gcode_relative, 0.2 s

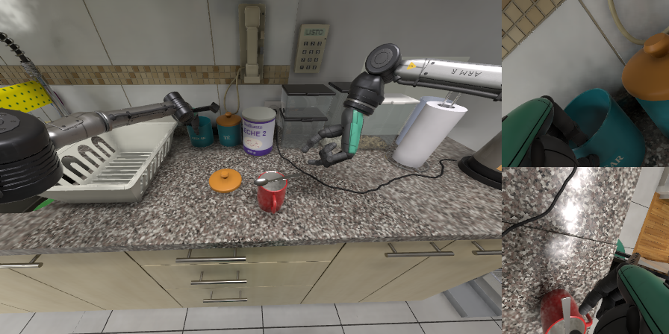R 490 -164 1058, 14 79 -60, -50 -47 -73, 11, tips 15 27 124, 16 62 125, 7 43 73, -10 40 65, -21 39 59. L 788 205 982, 30 5 -95, -94 -18 -30, 0, tips 16 -38 124, 17 -51 126, 6 -45 63, -10 -43 56, -22 -42 51. Camera 145 -2 1307, 77 -2 -63, -3 -100 0

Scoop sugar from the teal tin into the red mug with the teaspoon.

T1 G91 G1 X3.0 Y-10.4 Z-10.2 A9.3 B-6.2 C7.8 S8.7
T1 M100 (index) -0.3 1.5 0.0
T1 M100 (ring) 0.0 0.9 0.1
